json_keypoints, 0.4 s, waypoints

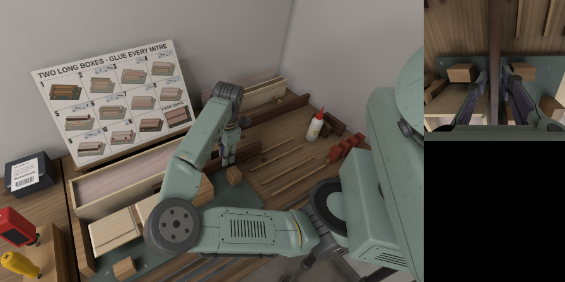R 517 -219 79, 0 0 -100, -69 72 0, 30. Base. Camera 414 300 693, 19 -67 -71, -96 -27 -1
{"arm": {"points": [516.8, -219.0, 199.3, 534.4, -236.7, 79.3, 499.9, -200.8, 79.2]}, "base": [0.0, 0.0, 0.000]}

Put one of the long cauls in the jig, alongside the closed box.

{"arm": {"points": [444.4, -290.5, 200.2, 462.1, -308.0, 80.2, 427.4, -272.5, 80.2]}, "base": [-0.1, -0.2, 0.000]}
